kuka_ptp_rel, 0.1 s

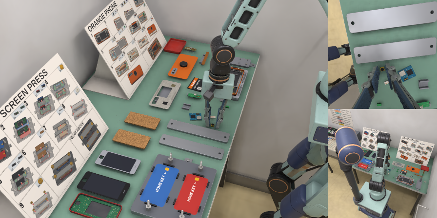R joints -8 31 6 128 -8 21 103, 394 84 21, 0 0 -100, 99 13 0, 20. Torso joints 400. Base. Camera 233 1107 933, 24 -73 -64, -95 -33 2

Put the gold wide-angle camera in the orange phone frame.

PTP_REL {A1 0.06, A2 -0.37, A3 0.07, A4 0.09, A5 0.08, A6 0.25, A7 -0.08}
